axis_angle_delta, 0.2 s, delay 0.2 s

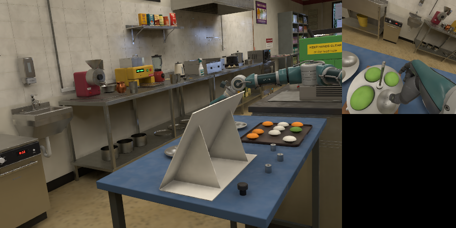R 735 -314 90, 7 30 -95, 98 -20 1, 44, tips 15 6 125, 15 87 126, 6 44 74, -10 41 66, -21 39 59. Base. Camera 63 1018 440, 56 -80 -20, -83 -55 -9

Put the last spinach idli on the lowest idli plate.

position: -8.4 -4.6 -0.4; rotation: 0.02 0.02 -1.00 6.7; gripper: 4.4; thumb: 0.0 0.0 0.0; index: 0.0 0.0 0.0; middle: 0.0 0.0 0.0; little: 0.0 0.0 0.0
base: 0.0 0.0 0.0
